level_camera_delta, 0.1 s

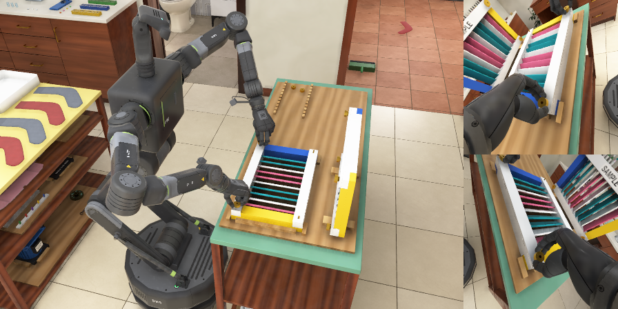R -15 1093 1080, 0 100 0, 89 0 46, 18, tips 16 32 124, 24 63 125, 6 65 125, -10 42 56, -22 42 51. L 92 1092 1445, 0 100 0, -39 0 92, 18, tips 15 -31 124, 24 -63 125, 6 -64 125, -10 -41 57, -22 -41 51. Base. Camera 1171, -2 63 78, 100 3 0

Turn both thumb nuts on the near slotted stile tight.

R502500498499522500485t501519493i498491497m499490496r500501500l500500500 L501500499500521500485t501480493i499509497m500510496r500498499l500500499 B500500500
